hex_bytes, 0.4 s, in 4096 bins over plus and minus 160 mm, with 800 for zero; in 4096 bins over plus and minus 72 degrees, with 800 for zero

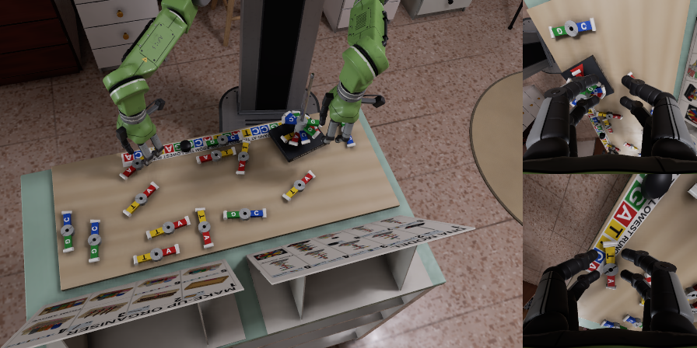R -251 1011 635, -3 100 -3, 78 0 -63, 32, tips 18 -24 146, 18 24 146, -18 24 147, -18 -24 147. L 227 909 651, -8 100 3, 2 3 -100, 32, tips 18 24 147, 18 -24 147, -18 -24 147, -18 25 147. Base. Camera 1063, 5 87 50, 100 -6 0

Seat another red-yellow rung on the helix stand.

7FD805803800800800BE180080080080080080080080080080080080067EA79B2E7BA80A4E6BFD800800800800800800800800800800800800800800800
